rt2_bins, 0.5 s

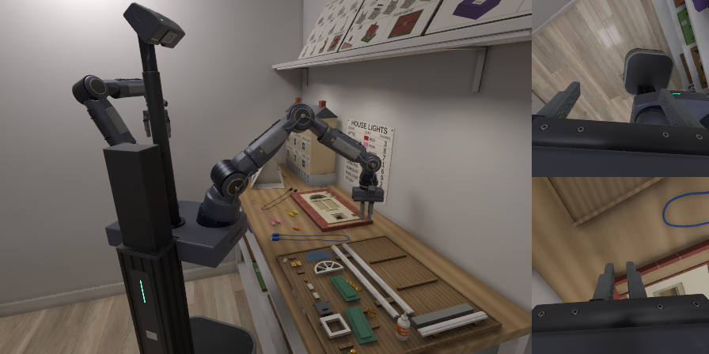R 294 -674 941, -5 -1 -100, -25 97 0, 16. L 322 310 1231, 0 0 -100, 0 -100 0, 110. Base. Camera -807 -672 1471, 89 34 -32, 34 -94 -3

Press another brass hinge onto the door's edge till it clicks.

0 54 96 128 124 139 57 217 128 128 128 128 128 128 0 128 128 128
